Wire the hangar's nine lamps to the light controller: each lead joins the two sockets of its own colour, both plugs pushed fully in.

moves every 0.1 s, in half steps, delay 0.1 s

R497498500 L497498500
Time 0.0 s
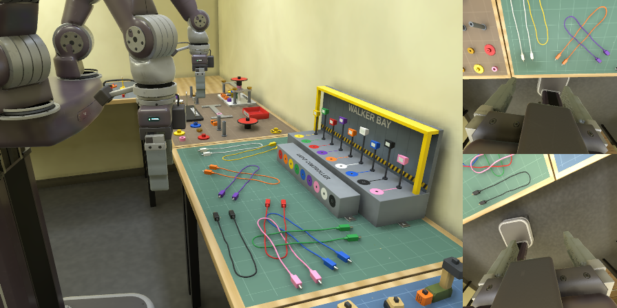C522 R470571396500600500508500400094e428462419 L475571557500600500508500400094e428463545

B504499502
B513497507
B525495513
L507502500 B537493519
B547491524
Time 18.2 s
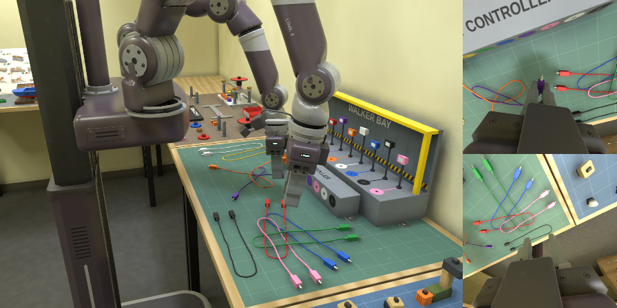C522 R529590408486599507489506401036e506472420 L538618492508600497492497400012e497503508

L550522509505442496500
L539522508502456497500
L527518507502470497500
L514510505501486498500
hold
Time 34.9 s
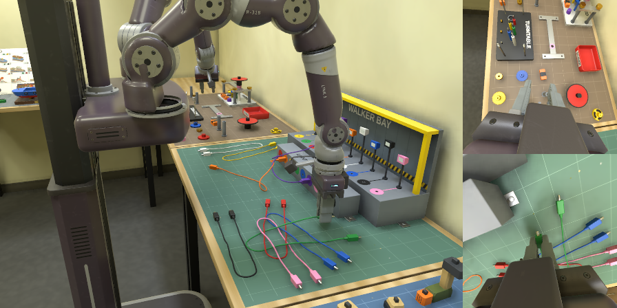C522 R551622447499600501510501401012e527497447 L474588645499578562600497506035e461480584

R412448582508494520500
R421454594509492521500
R430460602512492521500
R441464610516494519500
R453470619516494516500
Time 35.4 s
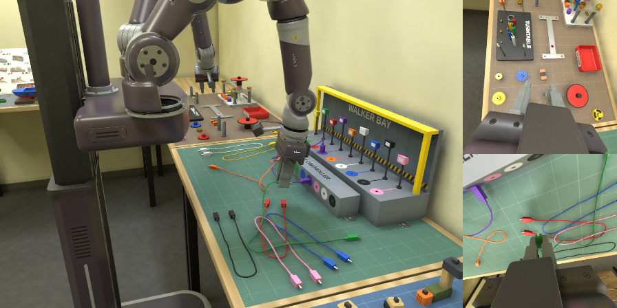C522 R530610471483598507515510402012e518486462 L475588645499578562600497506035e461480584

R468478625515492510500
R490492625508490499500
R512506619500490486500
R537526600491490474500
R556542576484492467500
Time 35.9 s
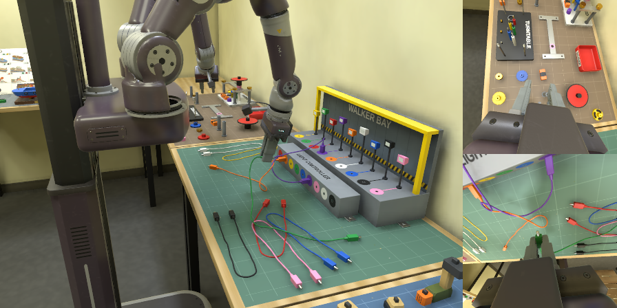C522 R526608503483598509523513404012e512490483 L475588645499578562600497506035e461480584

R562558554488494472500
R559564537491496481500
R548558519
R532544510
R517524504502500497500
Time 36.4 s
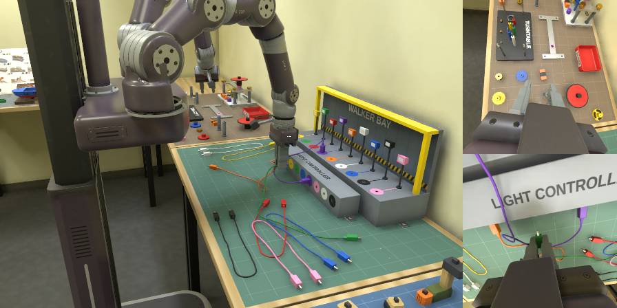C522 R540624514499600499528500404012e515506492 L475588645499578562600497506035e461479584

hold
hold
hold
R506500499
R513500499
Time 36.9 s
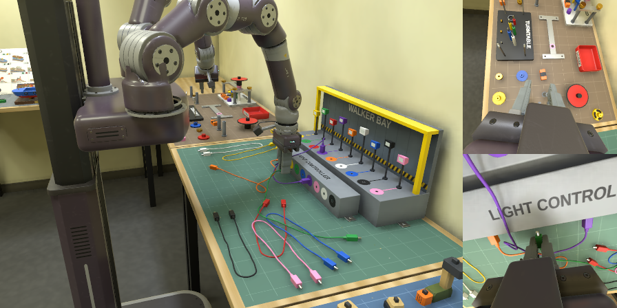C522 R542626515500600500528500404012e515507492 L474588645499578562600497506035e461479584

R514498500
R513498499501500498500
R512498501
R515498503
R522498503
